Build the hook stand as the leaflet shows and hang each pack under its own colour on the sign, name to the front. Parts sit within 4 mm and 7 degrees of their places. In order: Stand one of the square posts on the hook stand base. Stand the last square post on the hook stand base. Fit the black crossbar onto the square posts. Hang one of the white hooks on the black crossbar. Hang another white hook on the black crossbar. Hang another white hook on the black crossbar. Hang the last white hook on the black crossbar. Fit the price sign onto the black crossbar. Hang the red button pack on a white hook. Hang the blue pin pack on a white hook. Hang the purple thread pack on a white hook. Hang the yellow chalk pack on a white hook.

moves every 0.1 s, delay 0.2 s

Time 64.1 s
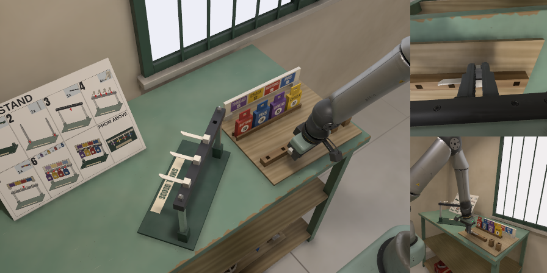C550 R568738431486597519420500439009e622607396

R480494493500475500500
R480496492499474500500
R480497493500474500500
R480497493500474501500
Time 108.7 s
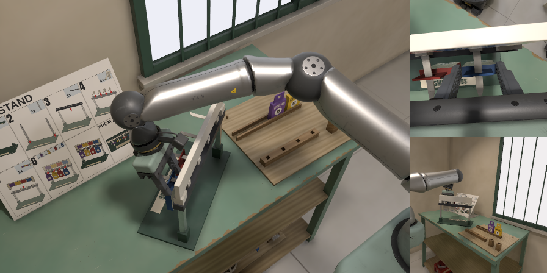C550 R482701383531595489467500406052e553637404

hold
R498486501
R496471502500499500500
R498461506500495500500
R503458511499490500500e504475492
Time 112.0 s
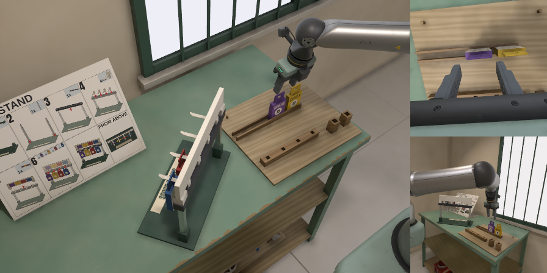C550 R561711476488598518584500554052e650641427

hold
R498510502
R497522504
R496527505
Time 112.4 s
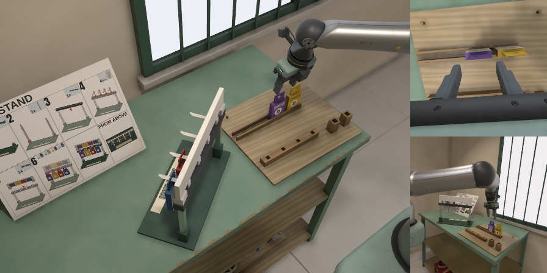C550 R561712476488597519584500554052e650641427

R497526505
R498520504500500500500
R498514502e498511502
R499507501
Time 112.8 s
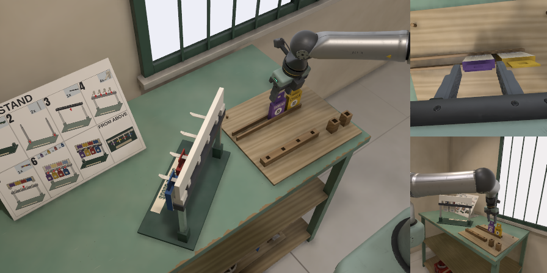C550 R560723478488597519584500554052e647646429

hold
hold
R500500500500500500497
hold
R500500500500500500497
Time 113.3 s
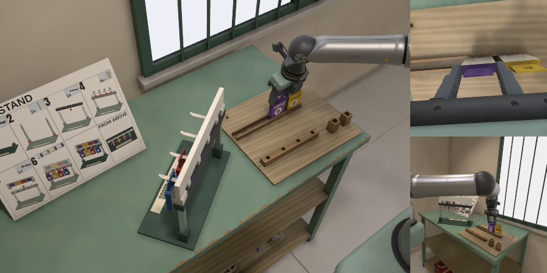C550 R560726478488597519584500554052e647649429

R500500500500500500497
R500500500500500500497
R500500500500500500497
R500500500500500500497
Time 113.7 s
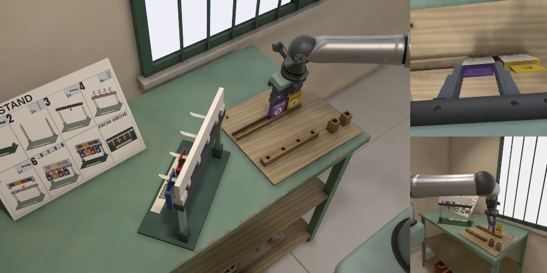C550 R560726479488597519584500554046e647649429

R500500500500500500497
R500500500500500500497
R500500500500500500497
hold
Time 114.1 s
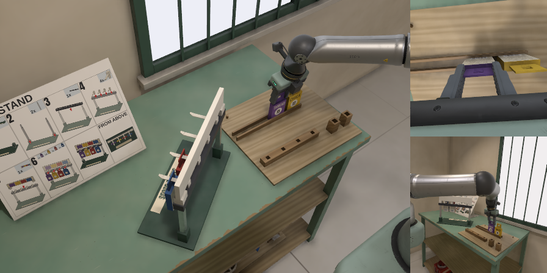C550 R560726479488597519584500554040e647649429

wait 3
R500489500
R498478500500502500500
R492475499500508500500
R483477498500515500500
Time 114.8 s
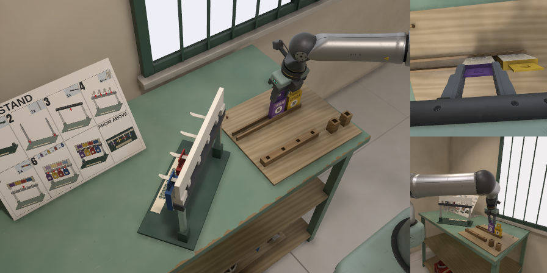C550 R560722479488597519584500554039e647648429

R472477497500521500500e470486505
R463476495500525500500e459488506
R457476494500527500500
R456478493500527500500
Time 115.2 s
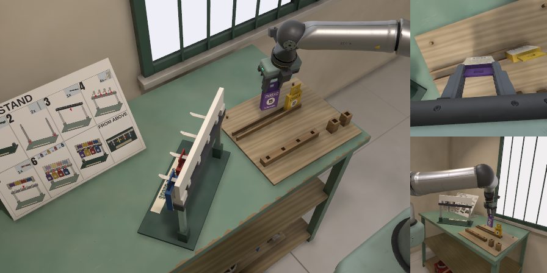C550 R552713478492597521594500535039e639641430

R457480492500526500500
R458483491500526500500
R460486490501526500500
R462489488501526500500e452500493
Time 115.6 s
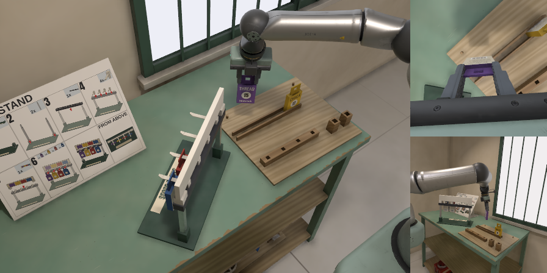C550 R531702474502598522599500489039e617636431

R463491487500527500500e452504491
R464494486500526500500e452506489
R465497484501526500500
R467499483501526500500
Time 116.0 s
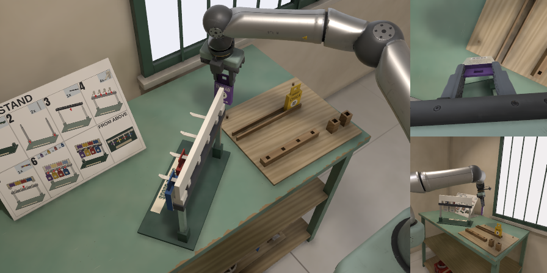C550 R514697469511597519587500450039e595635428

R468501482500526500500
R469502481500526500500
R471503481500526500500
R474502480501526500500
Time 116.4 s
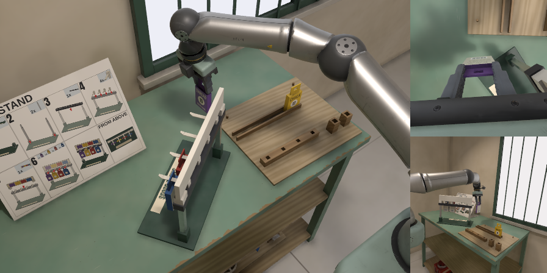C550 R501697462518597514563500423039e574638420

R478502479501526500500
R481501478500526500500
R486501477500526500500
R490501476501526500500
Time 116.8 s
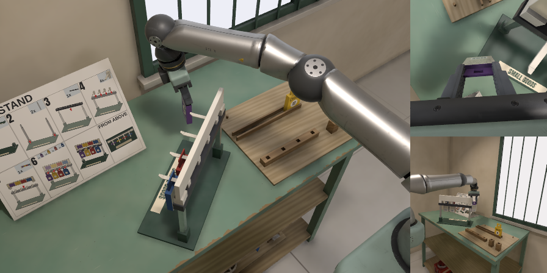C550 R488698452522597505522500402039e557644410

R496499477500526500500
R500499478500524500500
R503500484500518500500
R504500490500512501500
